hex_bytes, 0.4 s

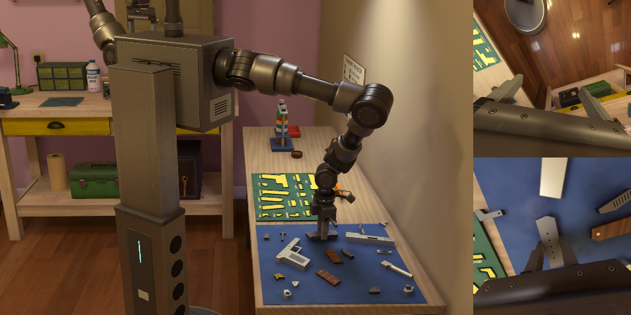R 284 845 1483, -1 100 0, 15 0 -99, 30. L -387 285 2122, 0 100 0, -84 0 55, 110. Base. Camera 863, 0 36 93, 100 0 0

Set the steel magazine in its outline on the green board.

76851160C7F37F68B5CB1800800800800800800000800800800
